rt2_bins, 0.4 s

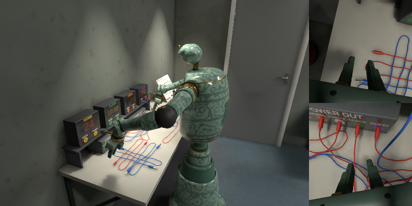R 474 -236 123, 36 15 -92, 40 -92 0, 26. L 412 509 137, 38 -1 -92, 0 -100 1, 25. Base. Camera -158 1192 753, 38 -86 -34, -92 -39 -2

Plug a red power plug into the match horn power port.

0 112 107 135 130 128 187 195 128 128 128 128 128 128 196 128 128 128
